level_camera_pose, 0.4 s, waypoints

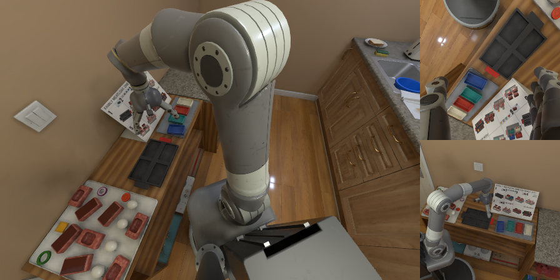R -247 508 440, 0 100 0, -94 0 -34, 152, tips 0 -92 176, 30 90 178, 0 90 178, -30 90 178. Base. Camera 789, 0 84 55, 100 0 0
R438627360500600500406500466152t500500500i500500500m500500500r500500500 B500500500

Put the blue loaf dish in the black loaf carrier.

B573506597
